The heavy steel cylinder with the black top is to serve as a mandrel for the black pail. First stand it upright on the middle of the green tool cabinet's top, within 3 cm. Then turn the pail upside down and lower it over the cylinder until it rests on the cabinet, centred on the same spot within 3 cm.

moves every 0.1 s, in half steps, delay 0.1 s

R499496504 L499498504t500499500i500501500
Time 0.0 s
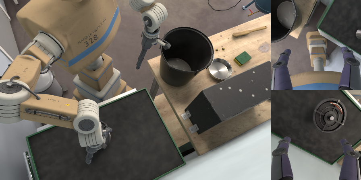C567 R476716277500600500553500585126t500426646i500574647e424632295 L524695373500600500447500415126t500575646i500426647e514617434

R507500506500496494500 L508500517498498499500t500488500i500512500
R520508511501492488500 L521502537498494499500t500488500i500512500
R523512514502486476500 L537504564494480498500t500490500i500511500
R517512515503478464500 L550506584491464495500t500493500i500511500
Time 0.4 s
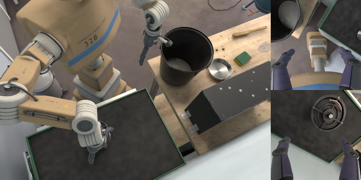C567 R478717278506600501549496587126t500426646i500574647e423633294 L527696378500600499450499413109t500563646i500437647e517616437

R508510515506474456500 L556510594489454495500t500494500i500511500
R501510513504474453500 L559514598486452496500t500495500i500511500
R497510512504476453500 L559518597486454496500t500494500i500511500
R495510511504476453500 L560520595486454496500t500493500i500504500
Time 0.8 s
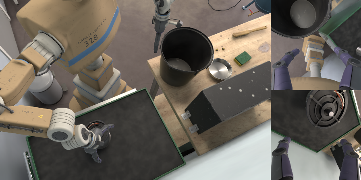C567 R481720281535593508529481594126t500426646i500574647e405643289 L539699396505599490480491402089t500556647i500450647e530615457

R489510511502476453500 L560522595486454498500t500492500i500504500
R482512514502478453500 L560524595485456500500t500492500i500503500e546542606
R475514516501480451500 L558526594485456500500t500500499i500507500e548560606
R471514517499480450500e443678543 L556530592483454502500t500490499i500524496
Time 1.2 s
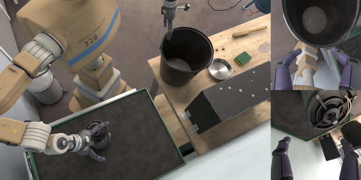C567 R479722283562576518506473596126t500426646i500574647e385667288 L551704415510598482512481403074t500546646i500456647e539620480

R460516518497482449500e452660564 L551530582483456502500t500498500i500500499
R445516520494486451500e447620581 L539526564485464502500i500497500e516562573
R432516521485490455500e441592596 L524522542491476504500t500502500i500488501e515552545
R418518521476498458500e439576612 L516518527495484503500
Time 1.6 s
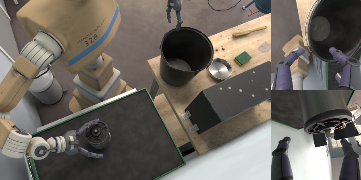C567 R470725286583550524485478596126t500426646i500574647e374700301 L561710430514595473539470413065t500543646i500462646e545634501

R416516521473502470500 L508512517498492501500
R426512520477504484500e451514584
R448510515485504494500e460492556
R470510513
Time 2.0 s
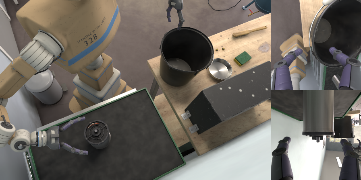C567 R455728290592537515484498599126t500426646i500574647e362711322 L563713433514595473544469416070t500543646i500457646e546639505

R485508508
hold
hold
hold
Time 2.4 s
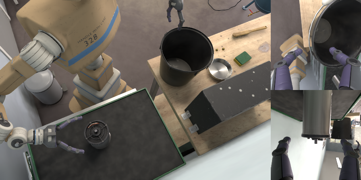C567 R452730291592537514485500599126t500426646i500574647e359710327 L563713432514595473544469416070t500543646i500457646e546639505

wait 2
R499496504 L499496504
L499494504
hold
L499498504
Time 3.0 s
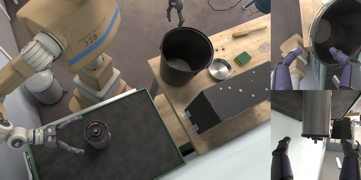C567 R452729291592537515485499599126t500426646i500574647e358710327 L563712433514595473544469416070t500543646i500457646e546639505

hold
Rt500501500i500499500 Lt500499500i500501500
R507506504t500504501i500495502 L499508502t500488500i500512500
R519520507t500515505i500477506 L500524500
R533538509498500499500t500504501i500493502 L502542499t500488500i500512500
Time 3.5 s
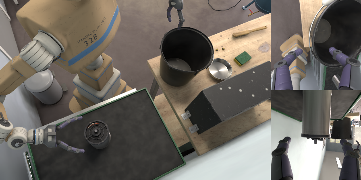C567 R453730291592537515485499599126t500427646i500572647e359711327 L563713433514595473544469416064t500540646i500460646e546639505

R545552510t500513503i500479504 L503558497t500489500i500512500
R551562511t500495497i500509496 L503568495t500495499i500507499e528540487
R549564511t500503500i500495500 L504568493t500485495i500522493
R547560510t500513501i500480500 L503564495t500496499i500506499
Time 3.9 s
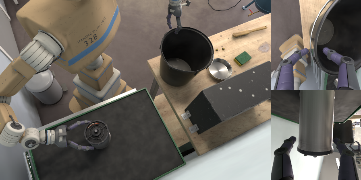C567 R461740293592537515484500599102t500438649i500556651e363716326 L564724431514595473544470415035t500526646i500474646e550645503

R541548511t500495498i500509497 L501552496t500488497i500516495
R535538507t500491497i500513496 L501542498t500506503i500492504
R531526506t500491497i500514495 L502536499i500483508
R524512504i500506498 L502532501t500507502i500475511
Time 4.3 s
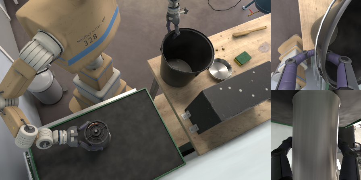C567 R470752294592537515484500599115t500433647i500564648e369721324 L564735430514595473544469416006t500518644i500495637e554650500

Rt500499500i500501500 Li500468514
Rt500501501i500498501 Lt500501500i500463515
R501496502 Lt500499500i500457516
Lt500499500i500452516
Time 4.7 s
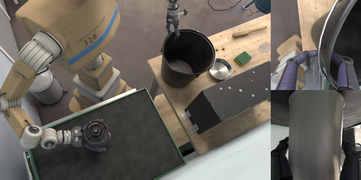C567 R473753295592537514485500599124t500429646i500570647e371723324 L564736430515595472544468416009t500525646i500499634e554651500

Rt500501500 Li500449515
Li500446513
R506496502 Li500445512
Rt500501500 Li500445511
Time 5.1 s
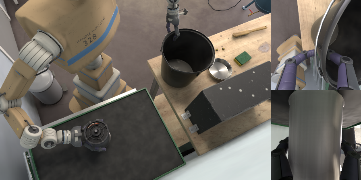C567 R473753295592537514484500599122t500430646i500569647e371723324 L564736430515595472544468416015t500524646i500493637e554651500

Li500447509
R504498501 L504502501500500500500i500449508
L506502500
hold
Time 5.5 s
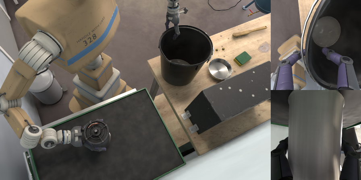C567 R473753295592537514484500599122t500431646i500569647e371723324 L564733430515595473544469415043t500524646i500464645e554650500

Li500483503
Li500507503
Li500530501
Li500532499
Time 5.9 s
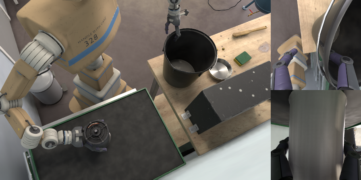C567 R474753294592537514485500599122t500431646i500569647e371723324 L565736429514595473544469415061t500525646i500447649e554651499

Li500523498
Rt500500499 Li500511498
hold
Ri500498500 Lt500497500i500504500
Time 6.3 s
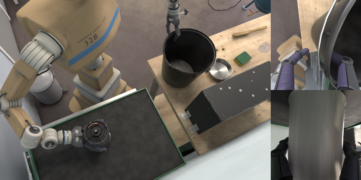C567 R474753295592537514484500599122t500431646i500569647e371723324 L565736430515595472544468416032t500524646i500475647e554651500

R499500502t500500501i500495500 L506504500500504500500t500495500i500505500
R501502498t500500501 L518510496498508499500t500499500i500505500
Ri500496500 L524516496498512499500t500501500i500506500
Ri500496500 L524514496498512501500i500506500
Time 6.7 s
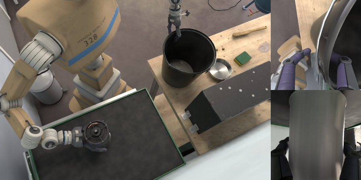C567 R474754294592537514484500599117t500431646i500564647e371723324 L567737429514595471540468414025t500522646i500480647e554652500

Rt500507502i500491502 L518512496500510500500i500506500
L511506497500506500500i500506500
Rt500507501i500492501 L506502500i500506500
Li500506500
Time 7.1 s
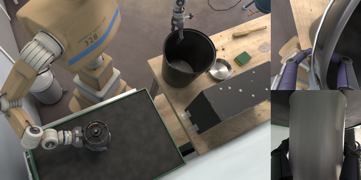C567 R474754294592537514484500599106t500436648i500559648e371723324 L571740428511595470535468412019t500523646i500487647e555654499

R500494500i500493501 L499492502495500497500t500498499i500502499
R500488500t500502500i500492501 L498482501487500494500t500490497i500514494e490520537
R500484500500500500500t500503500i500491501 L498466501481500493500t500480492i500528484
R500480500t500504500i500489501 L498454506481500493500t500473486i500538472
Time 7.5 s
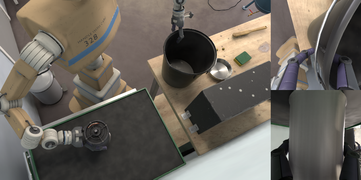C567 R474753294592537514484500599102t500438647i500557647e371723324 L571738428513593465534462414005t500516644i500494645e554656502

R498482499t500505501i500488502 L499450504483500493500t500477487i500531476
Rt500506501i500487501 L497452503487500494500t500474486i500532476
Ri500486501 L498464499491500495500
Rt500508501i500484501 L498482501494500498500
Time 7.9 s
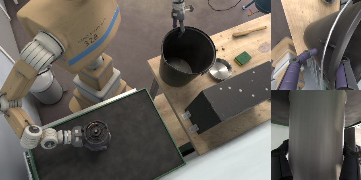C567 R474752294592537515484500599100t500439647i500556648e371723323 L571729428517588456533453418000t500514644i500498643e550657511

Rt500509501i500483501 L499490502
Ri500481501
Rt500510502i500480501 L498494501495500497500
R505490491t500511502i500478501 L499490502495506497500
